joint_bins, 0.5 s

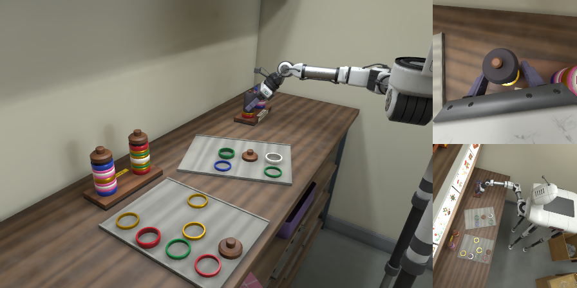R joints 77 84 -92 85 -82 50 -22, 844 -262 76, 58 27 -77, 42 -91 0, 69. Torso joints 644. Base. Camera 241 943 588, 48 -74 -47, -83 -55 3

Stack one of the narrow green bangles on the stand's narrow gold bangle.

134 150 151 145 150 153 128 160 128 128 128 128
